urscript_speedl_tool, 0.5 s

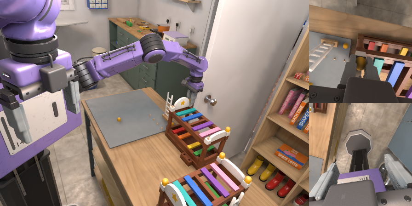R -172 249 303, 0 100 0, -50 0 -87, 94. L 259 576 957, 1 100 0, 52 0 -85, 20. Base. Camera 793, 5 54 84, 100 -10 0

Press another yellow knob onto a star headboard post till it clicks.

speedl(in_tool([0.000, 0.000, 0.000, 0.00, 0.00, 0.00]), a=5) # right
rq_move(0) # right
speedl(in_tool([0.000, 0.000, -0.031, 0.00, 0.00, 0.00]), a=5) # left
rq_move(226) # left
set_base([0.000, 0.000, 0.000])
